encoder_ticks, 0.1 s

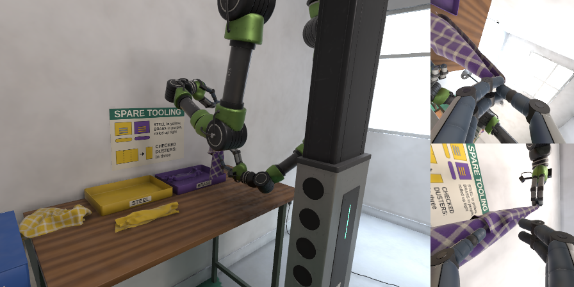R joints -55 -15 66 60 57 -42, 404 -40 1056, 76 10 64, -64 -9 77, 52, tips 0 -35 145, 12 34 146, -12 33 146. L joints -3 3 115 -86 76 -46, 462 -27 1287, -8 -88 -46, 31 -46 83, 0, tips 0 -1 141, 12 -6 147, -12 0 145. Torso joints 839. Base. Camera -430 777 1344, 73 -66 -21, -66 -75 4
1428,1880,2803,2726,2701,1565,52,0,-35,145,12,34,146,-12,33,146,2018,2078,3353,1074,2911,1526,0,0,-1,141,12,-6,147,-12,0,145,839,0,0,2048

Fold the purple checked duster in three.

1456,1889,2799,2704,2679,1574,52,0,-36,146,12,34,146,-12,34,147,2018,2078,3354,1073,2911,1526,0,0,-18,131,12,15,136,-12,15,136,839,0,0,2048
